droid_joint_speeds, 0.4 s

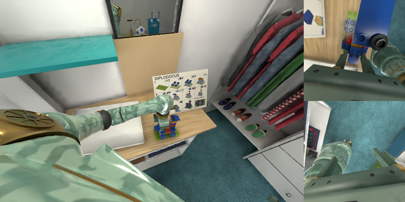R joints -15 -2 19 118 141 124 119, 247 -329 -4, 0 0 -100, 0 -100 0, 110. L joints 34 27 -47 105 89 -132 52, 403 152 95, 1 -1 -100, -74 -67 0, 39. Torso joints 409. Base. Head 31 47. Camera 111 41 646, 58 35 -73, 51 -86 0

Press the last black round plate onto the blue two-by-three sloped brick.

[0.00, 0.00, 0.00, 0.00, 0.00, 0.00, 0.00, 0.00, 0.04, 0.07, -0.02, 0.09, 0.13, -0.07, 0.04, 0.59, 0.000, 0.000, 0.000, 0.000, 0.00, 0.00]
